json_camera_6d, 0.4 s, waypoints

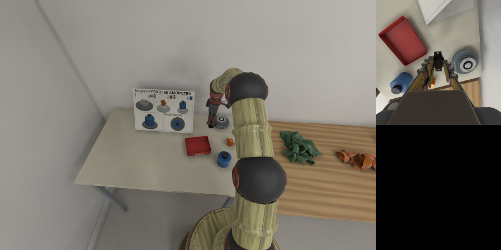R 158 -28 1071, 0 64 77, 34 -73 60, 26. Base. Camera 943, 0 -65 -76
{"arm": {"position": [0.158, -0.028, 1.071], "rotation": [-0.941, -0.259, 0.216, 0.337, -0.725, 0.600], "gripper": 0.026}, "base": [0.000, 0.000, 0.000]}

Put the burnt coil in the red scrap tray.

{"arm": {"position": [0.072, 0.066, 1.028], "rotation": [-0.875, -0.369, 0.313, 0.484, -0.666, 0.568], "gripper": 0.022}, "base": [0.000, 0.000, 0.000]}
